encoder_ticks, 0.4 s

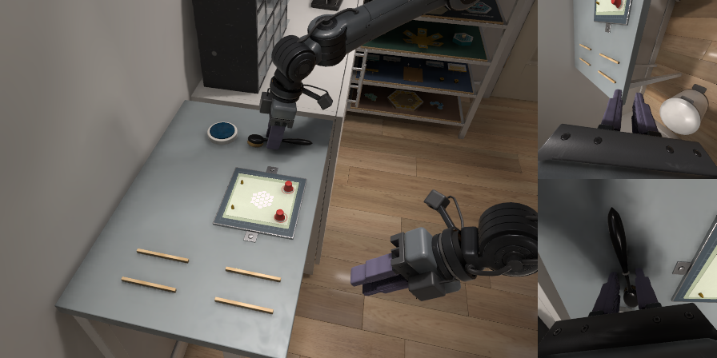R joints -36 6 4 114 -10 -67 28, 252 -294 20, 18 -6 -98, 30 96 0, 28. L joints -28 46 -48 121 21 -27 107, 260 135 90, 62 -36 -69, -60 35 -72, 20. Torso joints 679. Base. Camera 498 385 641, -23 -65 -72, -94 33 0
1640,2120,2092,3342,1933,1281,2368,28,1733,2571,1507,3424,2288,1737,3263,20,679,0,0,2048

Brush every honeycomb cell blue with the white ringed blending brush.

1639,2120,2092,3343,1933,1282,2368,0,1733,2571,1507,3424,2288,1737,3263,20,679,0,0,2048
